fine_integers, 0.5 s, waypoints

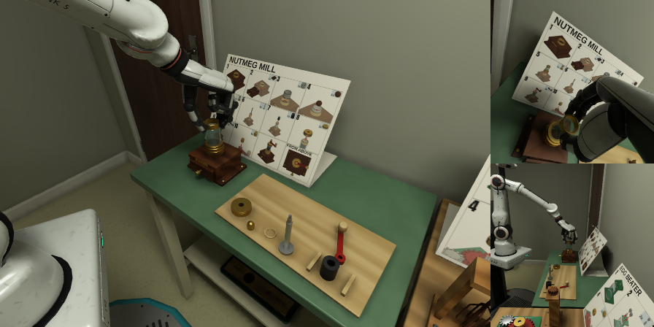R 515 254 159, 1 1 -100, 98 20 1, 33, tips 22 41 175, 34 96 178, 9 94 177, -14 60 80, -31 60 72. Base. Camera 330 -362 513, 33 72 -61, 90 -43 -2
51475,25415,15946,19901,24259,158,3321,2172,4079,17540,3371,9645,17782,882,9415,17668,-1407,6019,7955,-3122,5966,7219,0,0,0

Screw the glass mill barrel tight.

51360,25525,15890,25805,17748,66,1835,2557,6857,16644,3143,7880,17352,844,8158,17223,-1424,6049,7917,-3027,5874,7259,-1,-17,0
